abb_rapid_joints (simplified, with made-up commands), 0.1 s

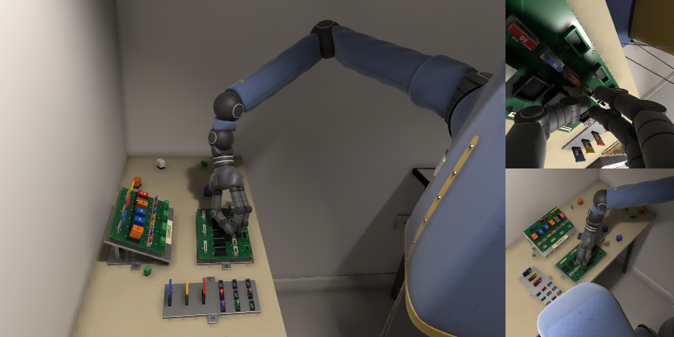R joints 98 44 -118 109 -50 30 -7, 622 -122 57, -35 47 -81, -87 15 46, 0, tips 0 -10 174, 15 15 178, -15 9 176. Torso joints 704. Base. Camera 312 745 748, 25 -84 -47, -94 -32 7
MoveAbsJ [98.2,44.2,-118.0,109.2,-49.8,29.7,-7.0], v10, fine, tool0;
g_MoveTo 0.0;
Set_thumb [0.0,-10.0,174.4];
Set_index [15.2,14.6,178.0];
Set_middle [-15.2,9.4,176.3];
Set_torso [704.3];
Set_base [0.0,0.0,0.0];

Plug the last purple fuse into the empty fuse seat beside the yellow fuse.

MoveAbsJ [98.1,44.1,-118.1,109.0,-49.8,29.8,-7.0], v10, fine, tool0;
g_MoveTo 6.9;
Set_thumb [0.0,-16.0,176.4];
Set_index [15.2,15.6,178.0];
Set_middle [-15.2,14.4,178.3];
